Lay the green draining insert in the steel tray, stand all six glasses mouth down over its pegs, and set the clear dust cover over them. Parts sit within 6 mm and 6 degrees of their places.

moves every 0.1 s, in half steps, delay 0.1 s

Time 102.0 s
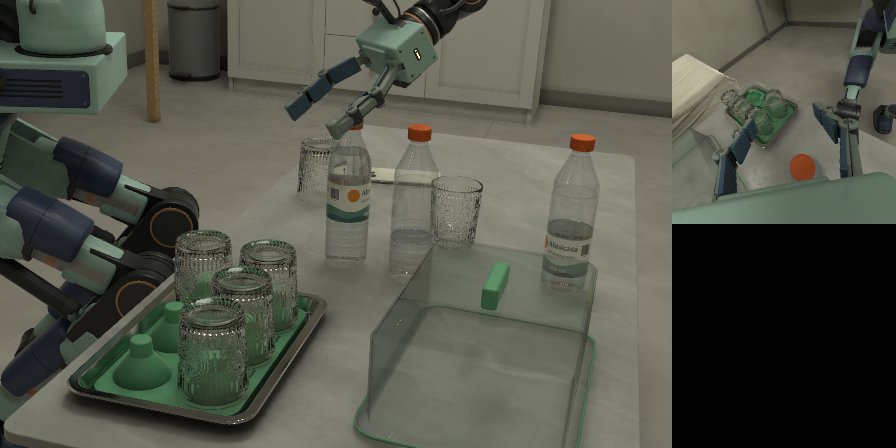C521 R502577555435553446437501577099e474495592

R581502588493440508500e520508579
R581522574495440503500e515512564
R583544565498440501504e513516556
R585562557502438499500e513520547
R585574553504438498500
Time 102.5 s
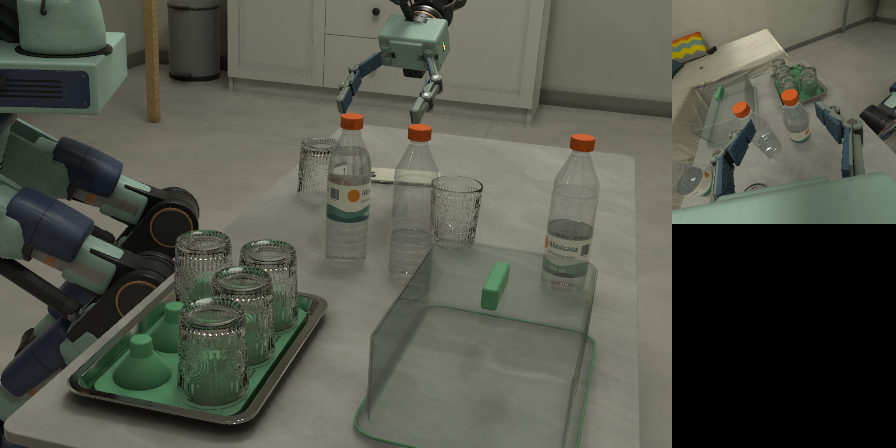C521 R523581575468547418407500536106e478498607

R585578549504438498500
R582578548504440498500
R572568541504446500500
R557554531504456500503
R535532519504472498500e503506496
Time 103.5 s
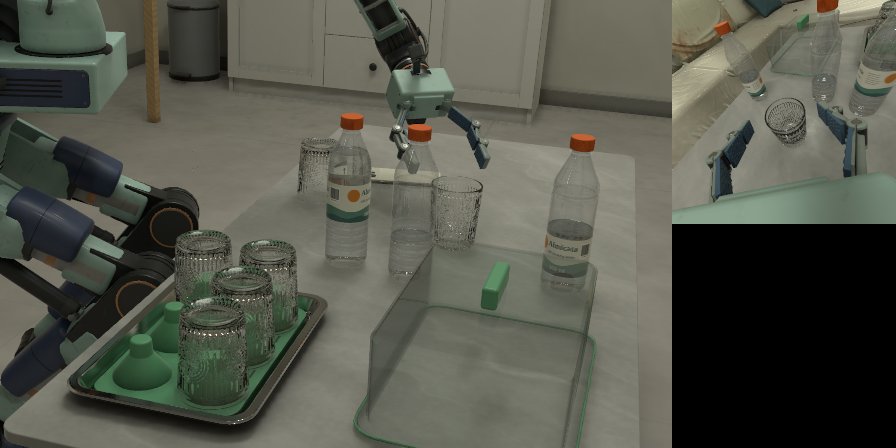C521 R550605591526550418405501470108e482506617

hold
R499504498
R500510496
R503530488
R505546482500498500500
R506558480
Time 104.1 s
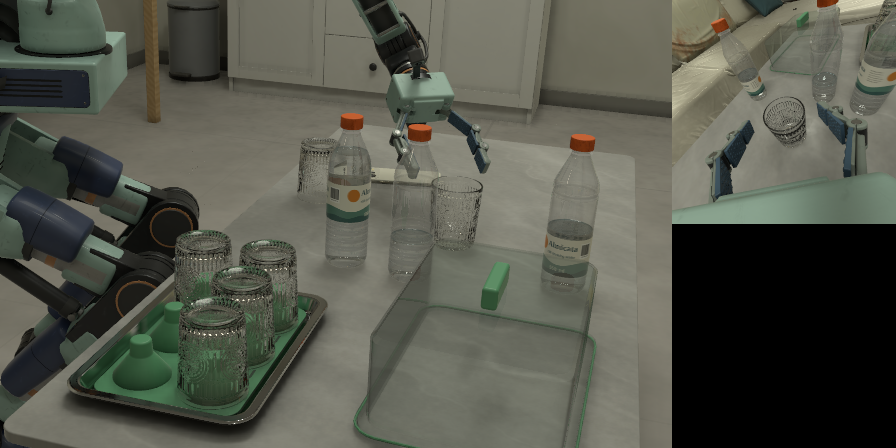C521 R550610589526551418405501470108e483510616

R507558477
R506556480500500500500
R504544485500500500460
R503526492500500500460
R503512496500500500460
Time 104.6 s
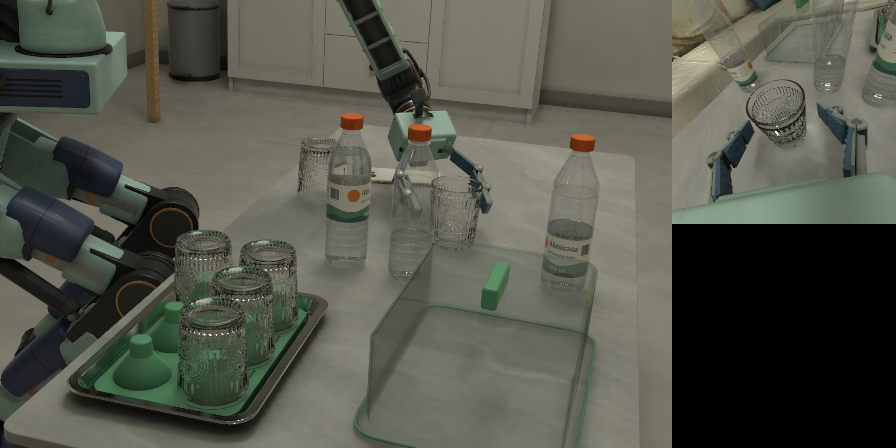C521 R552623584526550418405500470106e485520616

R502502499500498500462
Re500500491
hold
hold
R499500498
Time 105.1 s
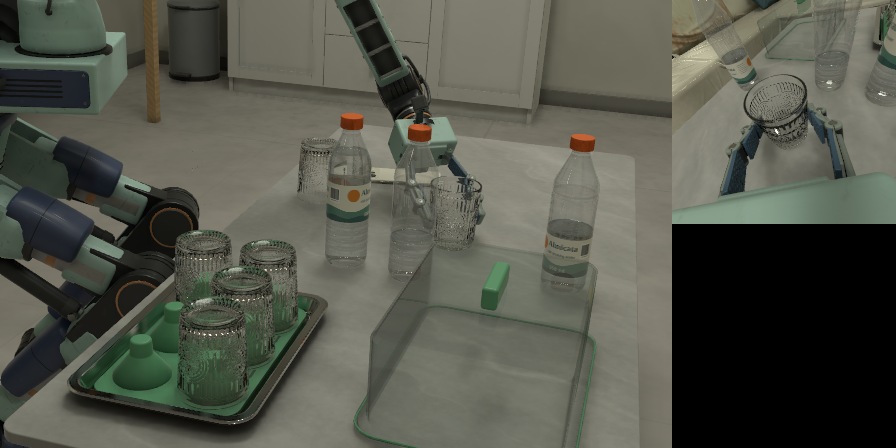C521 R552624584527550418405500469073e485521615

hold
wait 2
R500498500
R500494500
R500480500503502501500
R500466500507502501500
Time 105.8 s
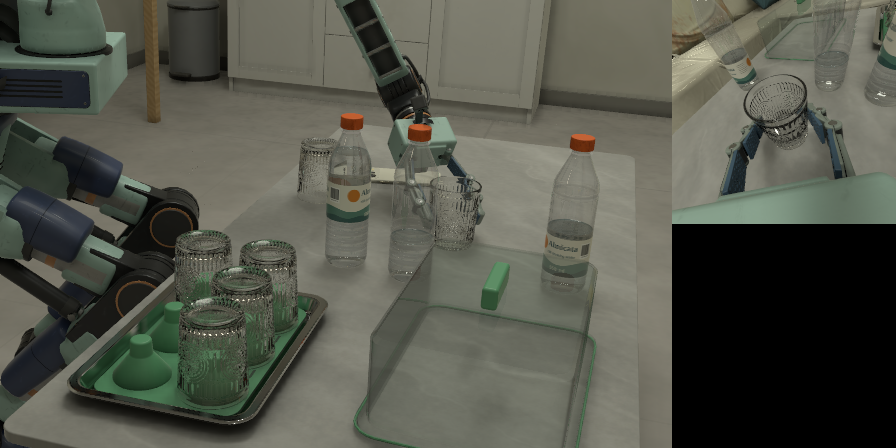C521 R552624584527550418405500469073e485520615

R500464500520504506500
R497472504534506511500
R493482508546506514500
R488494517553504515500
R484502523559502517500e469466402
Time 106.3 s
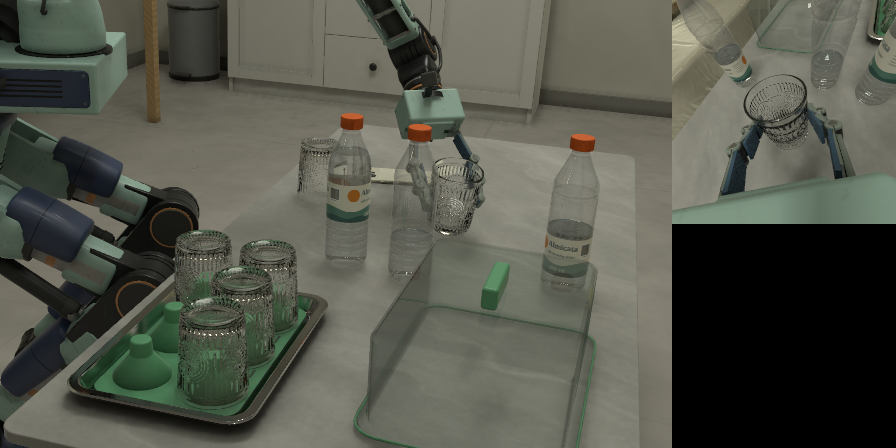C521 R550617585518574435404500473073e480504599

R481504531561498518500e468484395
R482504533560498516500e468500400
R481504535560498516500e470518404
R479508534561498518500
R479508534561498518500
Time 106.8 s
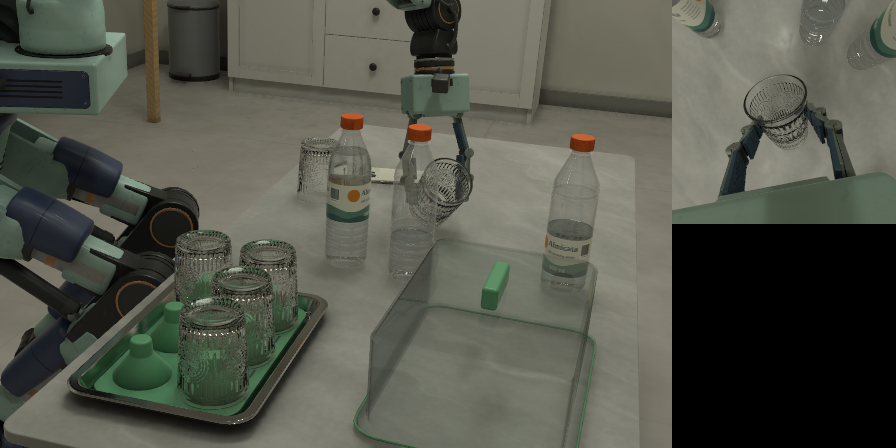C521 R545618593505599485404500472073e472506573

R480508534561498518500
R482508533559498517500
R485508529551498514500
R487508524541498512500
R492504515523500507500
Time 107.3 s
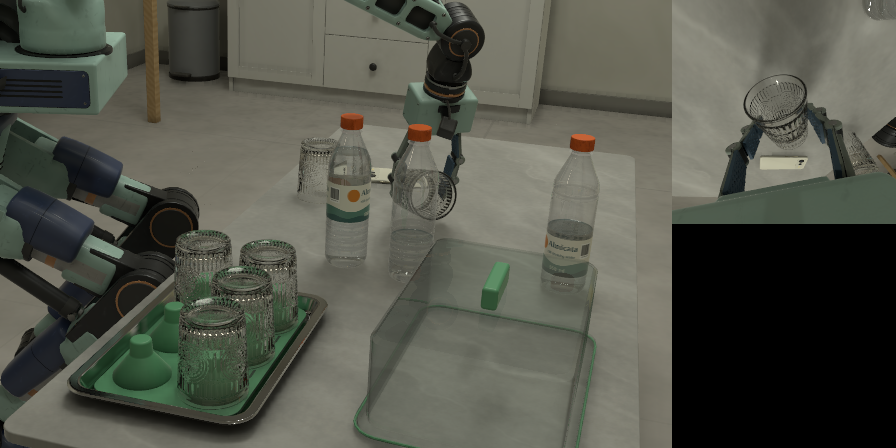C521 R541620601490593535404501470073e468525559

R496502506511500504500
hold
hold
hold
R500502500
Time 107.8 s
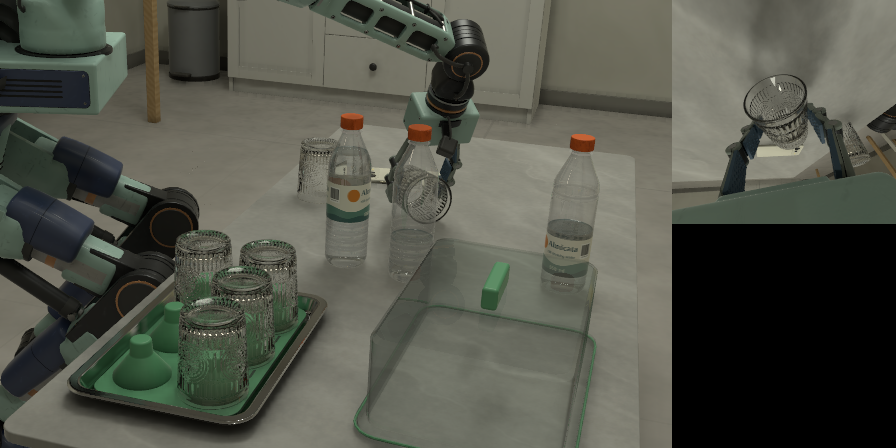C521 R540621603488590542405501470073e468527559

R498506501
R498516501
R500524500
R502520499
R500512500500500500515
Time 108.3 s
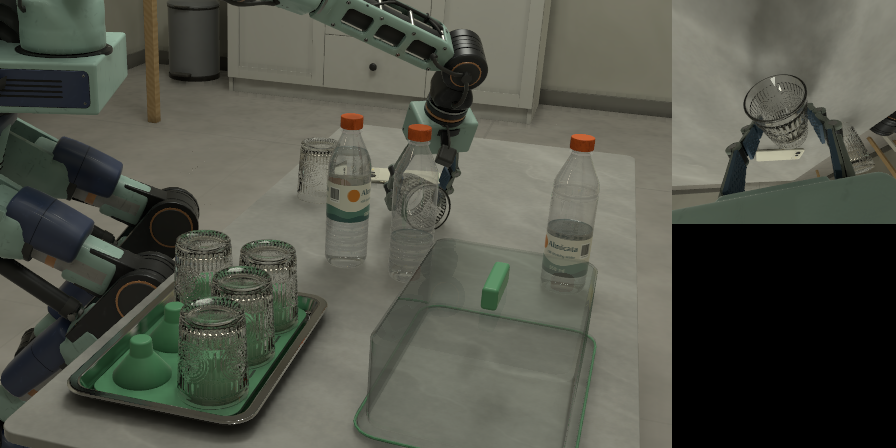C521 R540625603487590542405501470073e469530559

hold
hold
hold
hold
R500500500497500499500e499500498
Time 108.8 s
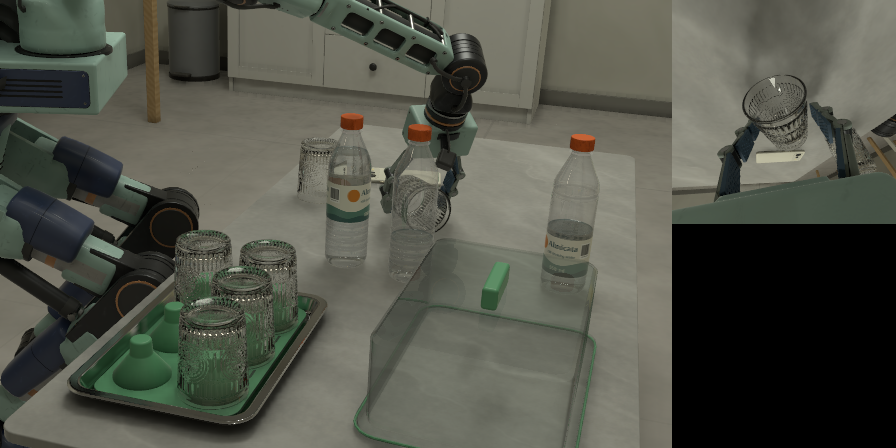C521 R540626603487590542405501470088e469530559

R499500503490500498500e498486501
R498500505474500492500
R498500510458500486500
R497500512448500483500
R495502513440500482500e526408583
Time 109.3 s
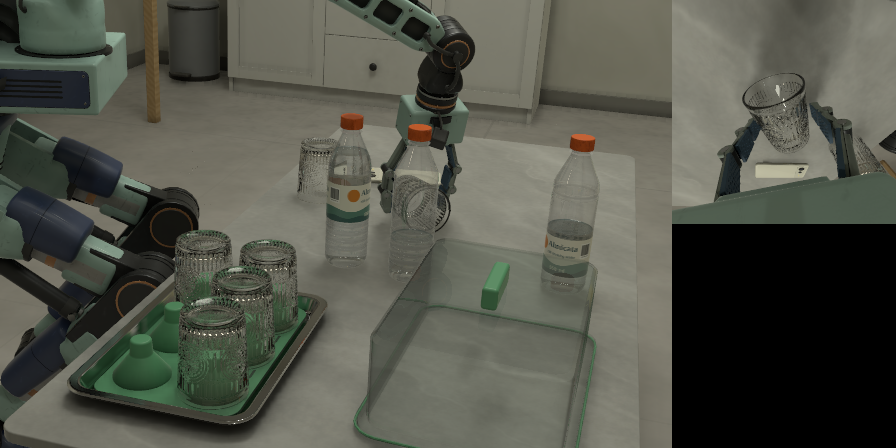C521 R539626605496599515405501470088e471515566

R495502513438500481500
R495502513438500481500
R495500513438500481500
R497502512439500482500
R497502512443500483500e528520626
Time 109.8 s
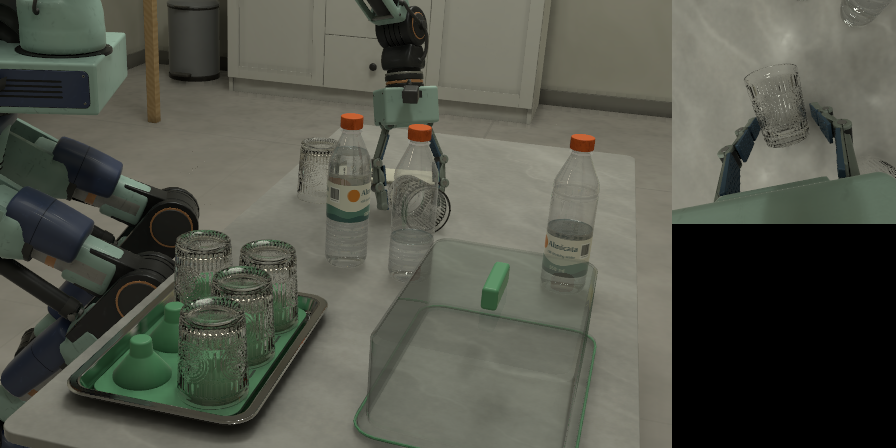C521 R538627609513591460405501470088e479502600

R496502511450500484500
R499502507466500489500
R500502504482500495475
hold
hold
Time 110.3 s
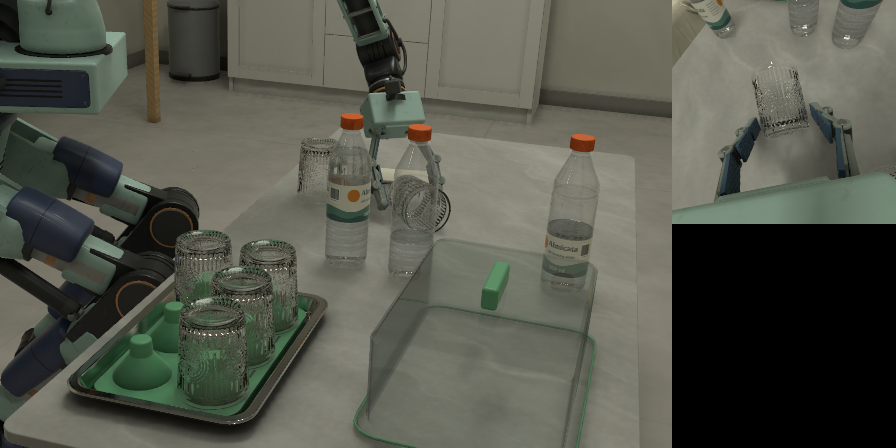C521 R538627610520576438405501470085e482507616

hold
hold
hold
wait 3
R500498500
R497492499
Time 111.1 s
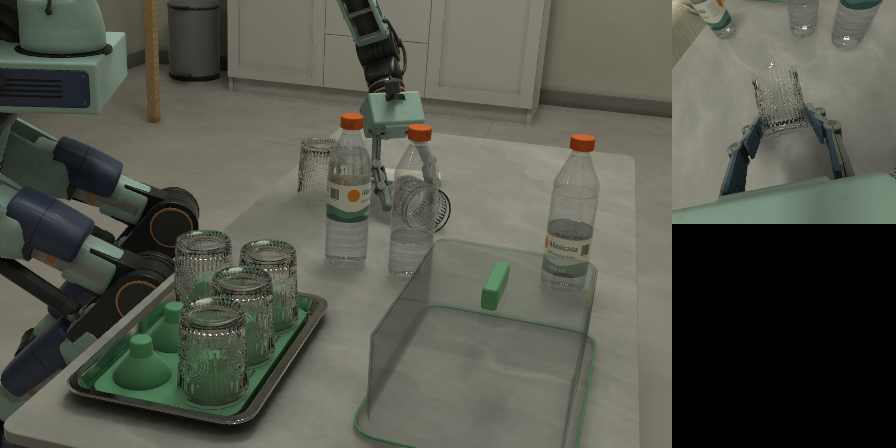C521 R538627610520576438405501470071e482507616

R497476499
R494454496503502501500
R477434489510508502500
R458422480518514505500
R437416470528518507500
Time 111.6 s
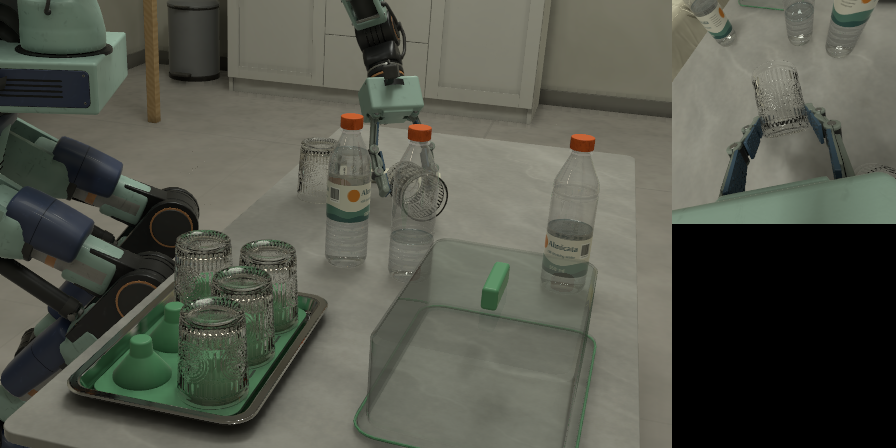C521 R534617609517579442404501473071e476493609

R423416463533522509500e427402406
R417416460535524508500
R415414460537526507500
R415414460537526504500
R417418460537524503500
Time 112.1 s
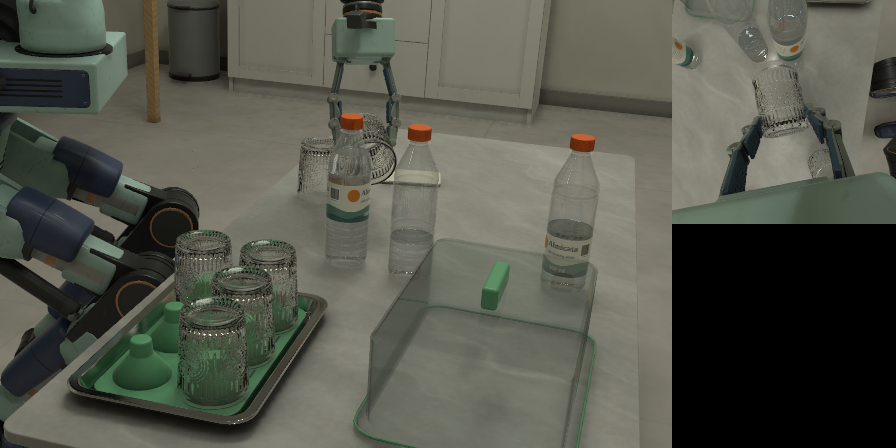C521 R515596600505593465400502491071e457472590

R421426453534524502500
R425436445533524500500e378454458
R430454427532524498500
R435474409530524497500
R437486395530524497500
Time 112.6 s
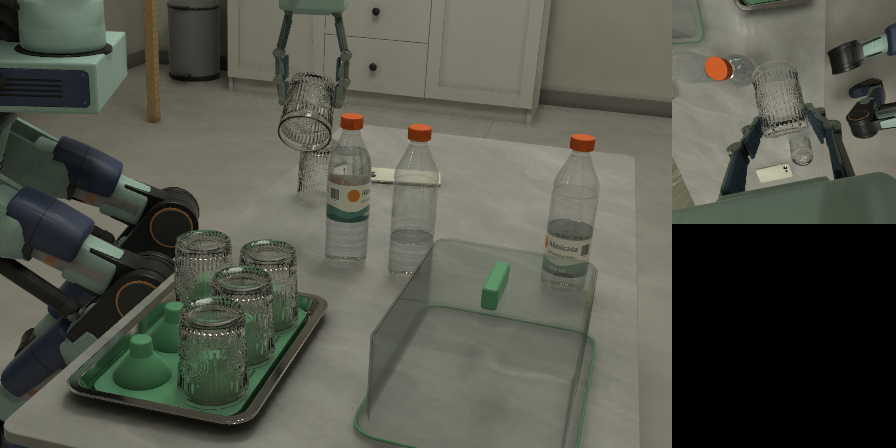C521 R492578582502600498401502516071e418456575

R440492391529524495500
R441496389527524492500
R441496389524524491500e417534435
R441496389526524490500e418544435
R443498388526526490500e423550439
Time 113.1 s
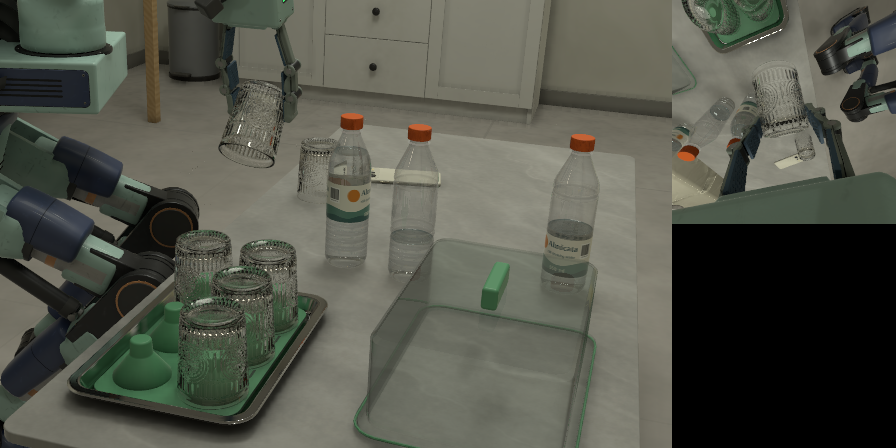C521 R477576555510597522407502536071e400460561

R450506389527530487500
R458514387527534483500
R462520383527538478500
R469524382528542476500
R471528383527544474500
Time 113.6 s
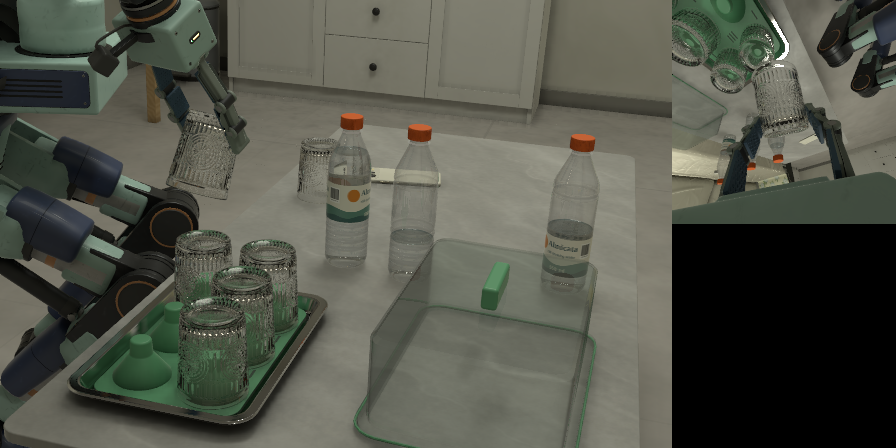C521 R463579521537583541424501565071e376484541

R472528385525542473500
R476524398519538474500
R481520418514532478500
R490510451508520485500
R497502479
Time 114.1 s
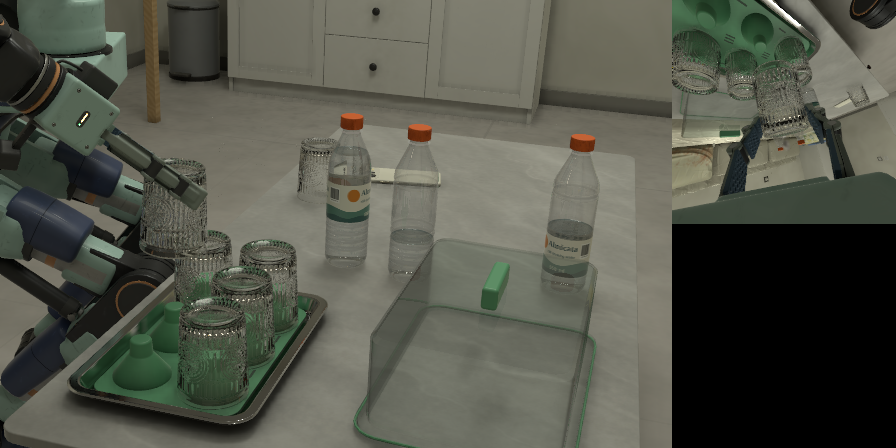C521 R456586494568562538451500587071e364506533

R502498495499502498500
hold
R500498500500502500500
hold
hold
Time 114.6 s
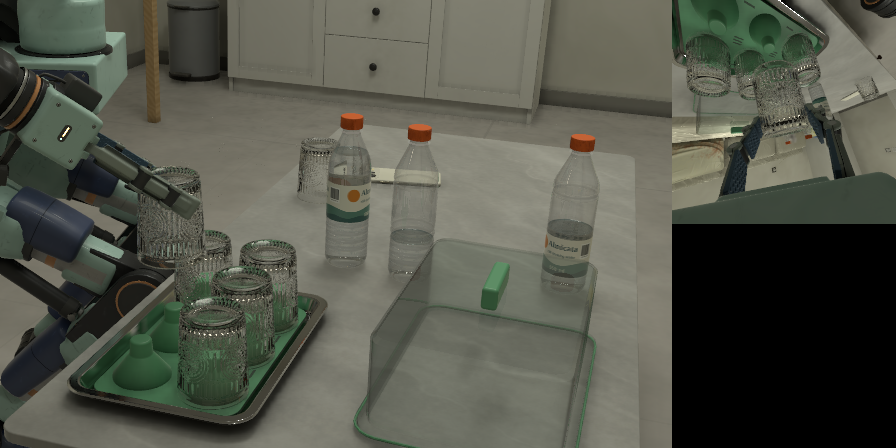C521 R456586493570561537453501588071e363506533

R500502500
R502510499
R504530498
R504548498
R504568498
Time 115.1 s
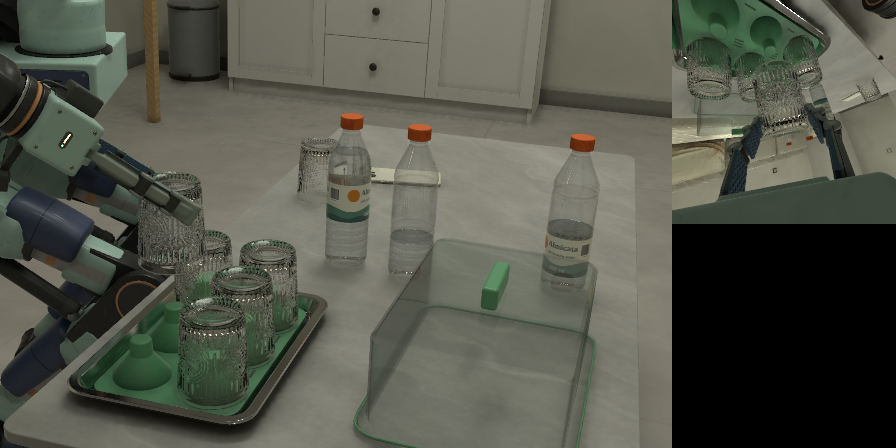C521 R456589493570561537453501588071e364508533

R502578499
R500578500
R498572501500500500500
R500560500
R499542498
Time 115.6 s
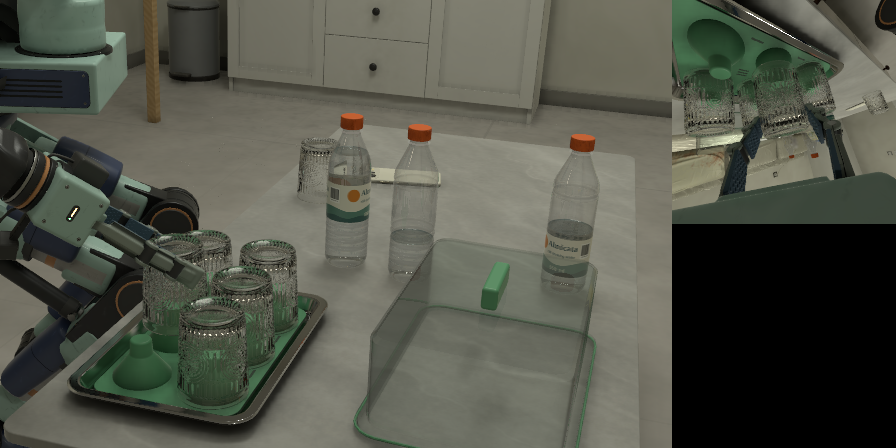C521 R457611493570561538452500588071e367524528

R498522501
R500508500
hold
hold
R499506498500500500512
hold
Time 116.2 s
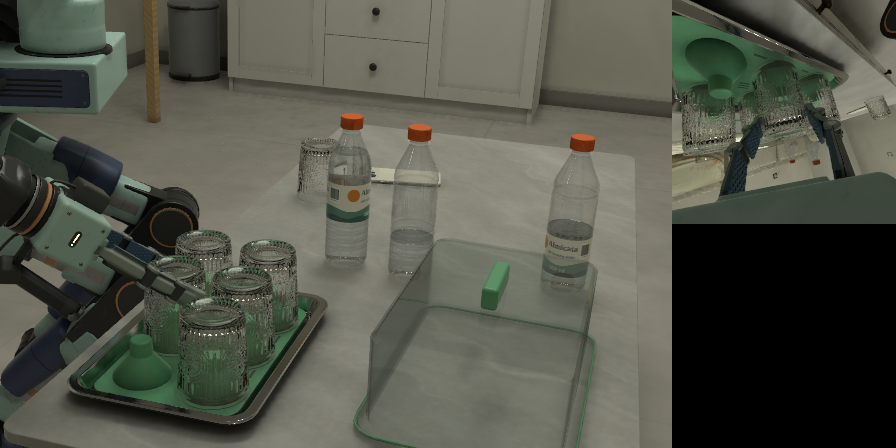C521 R457615493570561537452501588071e367525528

R500504500
hold
R500498500
hold
R497498499
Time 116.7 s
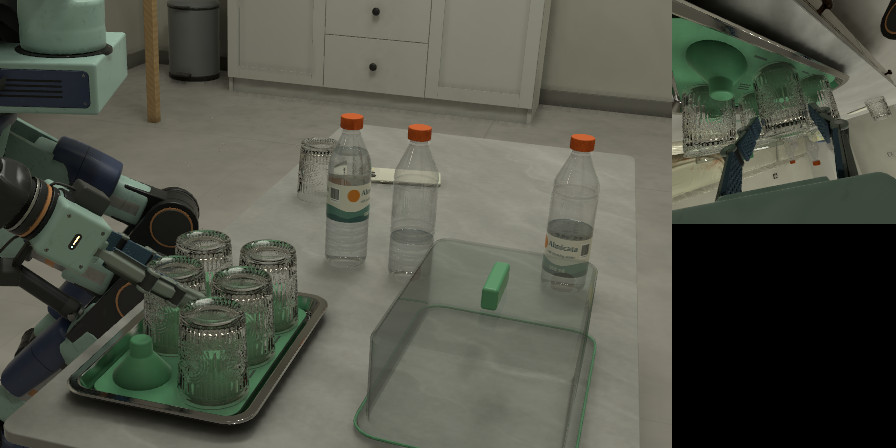C521 R456615493570561537453501588083e367525528

R494494496
R482484491
R471474485498500501500e482488509
R462462485499498503500
R463452496498494505503
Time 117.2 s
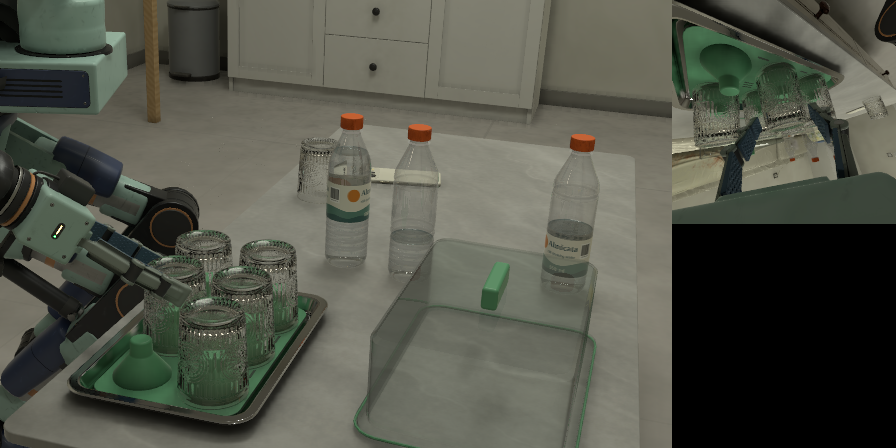C521 R451610490569562537452501588083e364523529

R481440525493486512500
R498432556489478519506
R513426580485470520500
R521430592483466521500
R531448603483458519500
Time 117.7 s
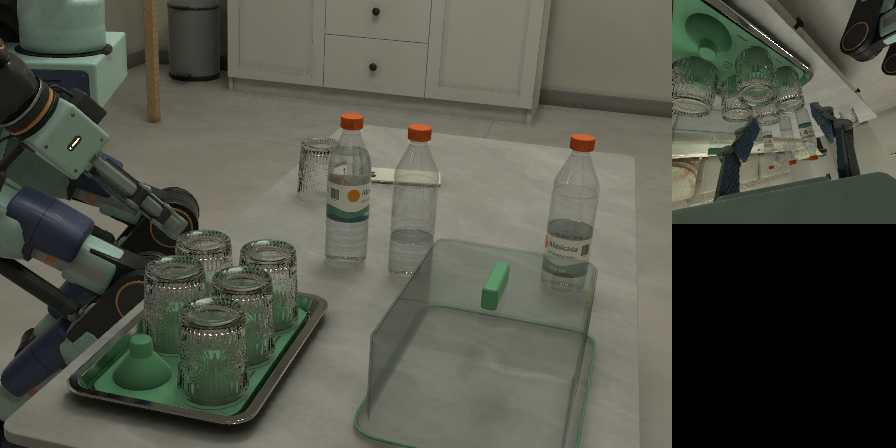C521 R451591506550576542435502576089e368496536

R536472609485450516503
R541492615488444512500
R544504616488440508500e563474501
R546508617489438505500e566482500
R545510620489438505500e576482502
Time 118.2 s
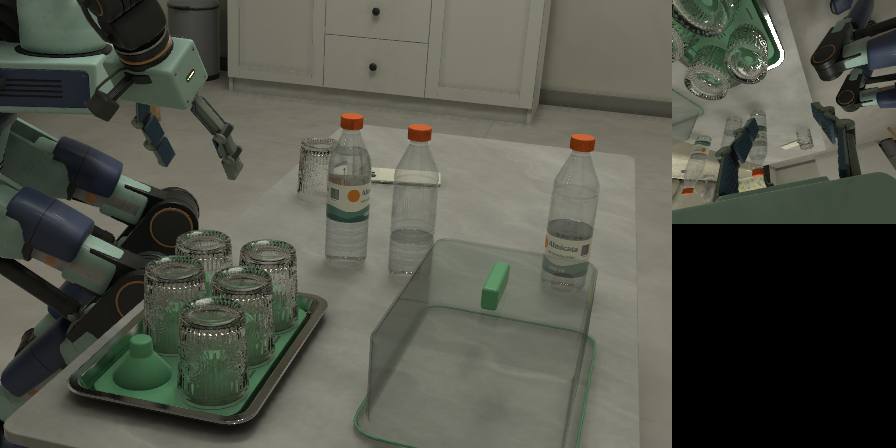C521 R462589537518586548405501533092e384483539

R545510618488438503500e580480506
R545510618487438501504e584482509
R545508618487440500500e586486515
R545508618486440498504
R545510618487440495500
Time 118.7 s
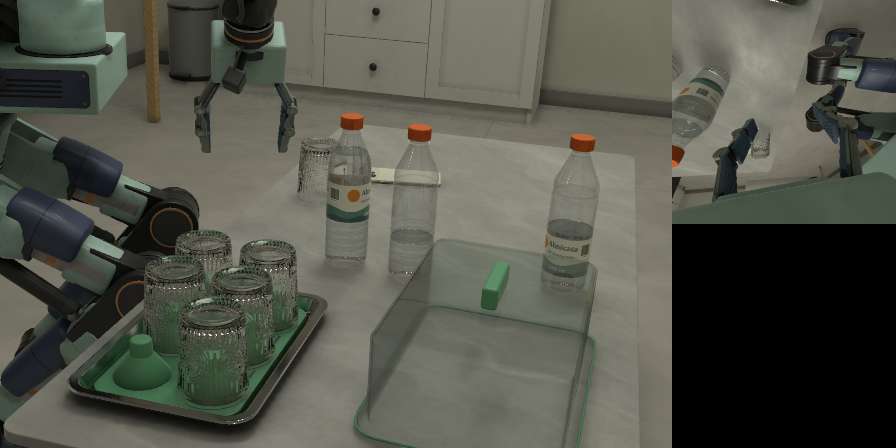C521 R475592569490592538403500475098e409479543

R545512620488440493500
R545512618487442491500
R544514616485442487503
R544516616483442484500
R545518618484442481500
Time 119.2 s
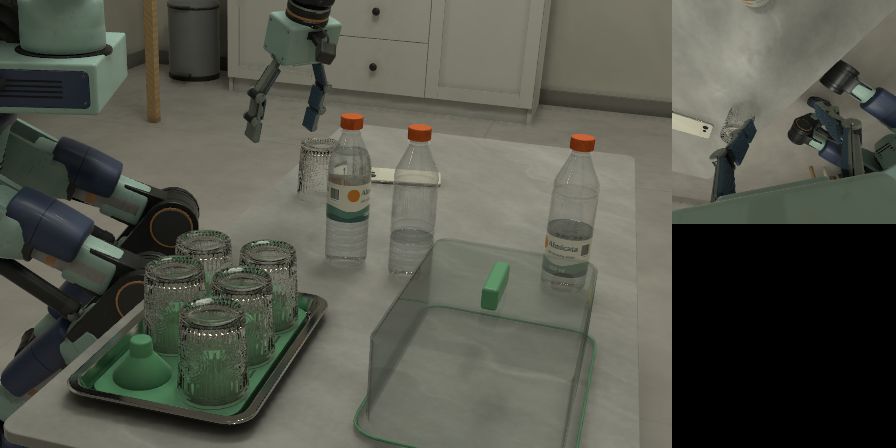C521 R487596602483597516432500427101e436477556

R546520617487444477500e584500571
R545520614489446476503e575504571
R538518599492452477500e560504567
R531514580496462482500e543504553
R518506547499476489500e523502529
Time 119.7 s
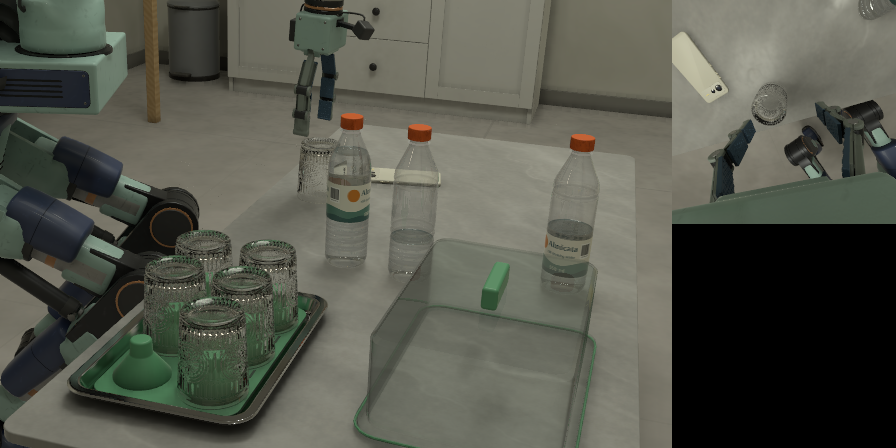C521 R498600630498600501473500404104e455478575

R508502521499490494500e508500512
Re501500502
R500500500502500499500
R502500499
hold
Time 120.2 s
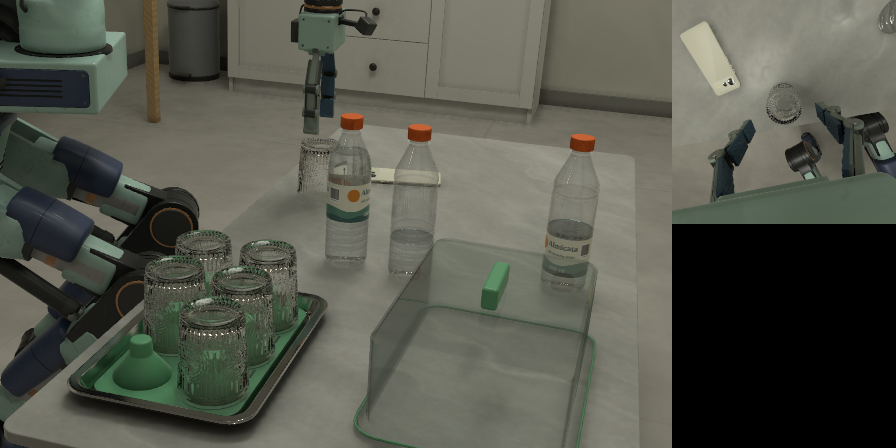C521 R499601633500600501478501402104e457478576

hold
hold
R499506498
R501514497
R502538499
R502558499
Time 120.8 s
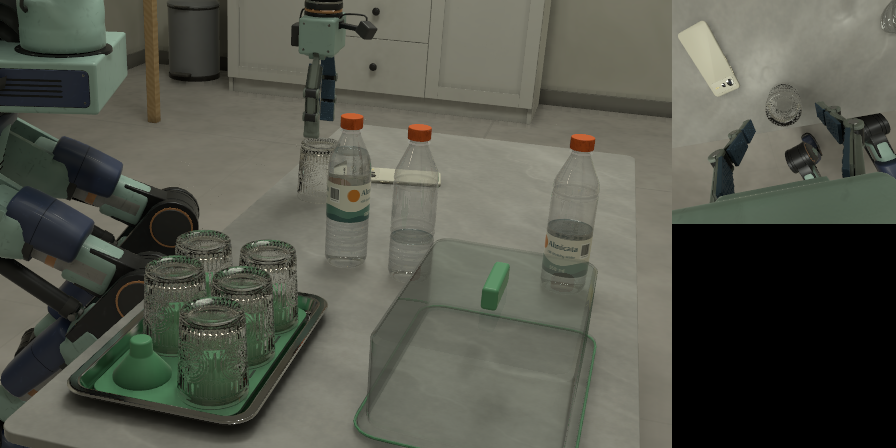C521 R499605632500600501478501402104e459480577

R500564500
R500556500499500498460
R500536500499500498460
R500516500500500500462
R500504500
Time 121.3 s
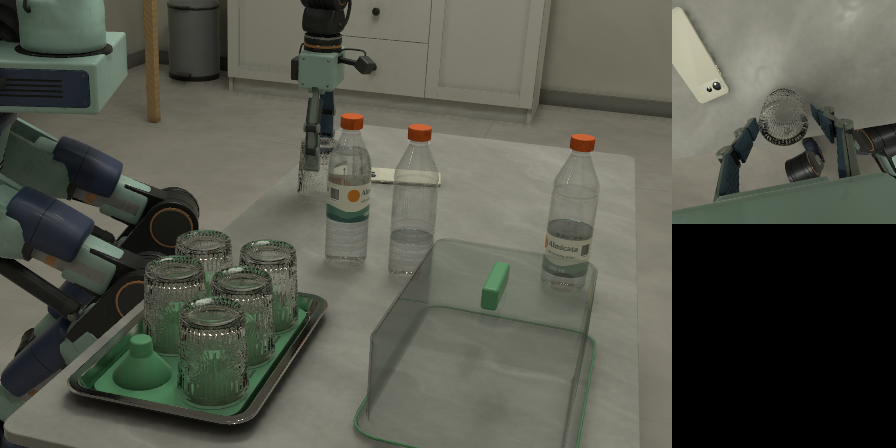C521 R499617632500600501478501402077e465487579

hold
hold
hold
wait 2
R500498500
R501494497
